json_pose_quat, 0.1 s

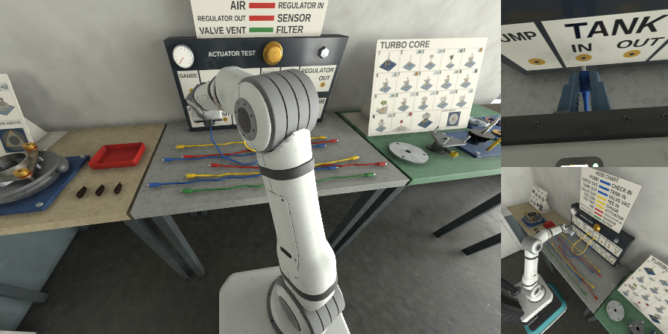R 707 221 907, 69 0 -72, 1 -100 0, 13. Base. Camera 5 139 1278, 72 -10 -69, -14 -99 0
{"arm": {"position": [0.707, 0.221, 0.907], "rotation": [0.001, 0.928, 0.003, 0.373], "gripper": 0.013}, "base": [0.000, 0.000, 0.000]}

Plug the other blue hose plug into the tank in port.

{"arm": {"position": [0.713, 0.222, 0.905], "rotation": [0.001, 0.927, 0.008, 0.375], "gripper": 0.000}}
